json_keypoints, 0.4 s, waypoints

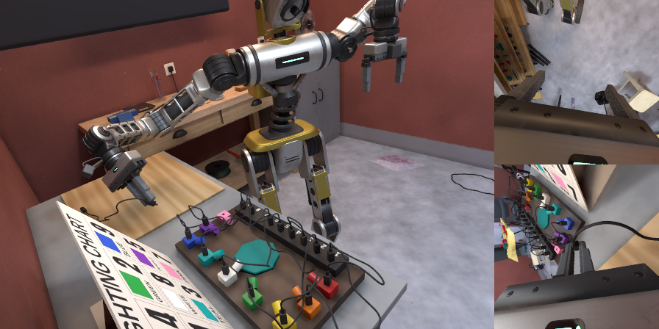R 264 -532 127, 58 38 -72, -26 -75 -60, 11. L 262 219 261, 0 0 -100, 0 100 0, 110. Base. Camera 974 -459 524, -85 25 -47, 35 92 -15
{"right": {"points": [193.9, -576.9, 213.5, 268.0, -520.0, 136.6, 260.1, -543.2, 118.0]}, "left": {"points": [261.7, 218.8, 380.5, 261.7, 283.8, 260.5, 261.7, 153.8, 260.5]}, "base": [0.0, 0.0, 0.000]}

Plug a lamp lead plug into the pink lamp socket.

{"right": {"points": [207.4, -526.2, 211.3, 271.9, -466.4, 129.0, 277.8, -484.5, 122.9]}, "left": {"points": [261.7, 218.8, 380.2, 261.7, 283.8, 260.2, 261.7, 153.8, 260.1]}}
